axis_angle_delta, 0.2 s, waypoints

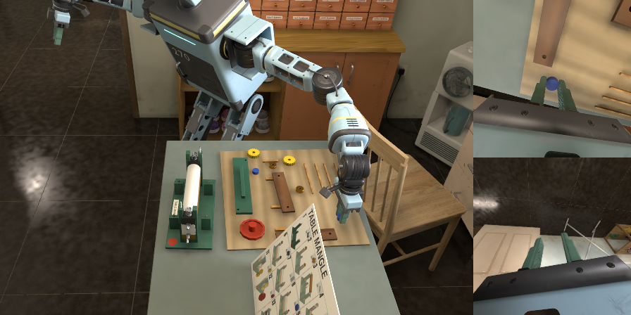R 446 -382 304, 30 -15 -94, 42 91 -1, 37. L 244 820 65, 0 0 -100, -62 -78 0, 23. Base. Camera 1205 1200 1128, -58 -49 -65, -67 74 4

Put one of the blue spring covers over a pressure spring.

right position: 0.0 0.0 0.0
left position: 3.2 -2.7 3.0; rotation: 0.46 -0.59 -0.67 1.5; gripper: 0.0
base: 0.0 0.0 0.0
